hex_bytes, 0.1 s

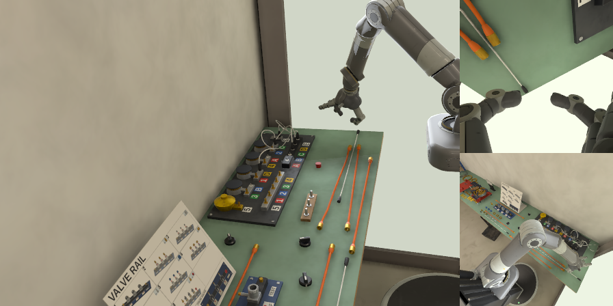R 438 896 1974, 0 91 42, -66 -32 68, 45, tips 0 -35 157, 30 125 157, 0 33 160, -30 116 164. Base. Camera 1019, -6 46 89, 99 12 0

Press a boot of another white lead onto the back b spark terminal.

7667BF85685984A6D4B4F800800800800800800800800800800800800800800800
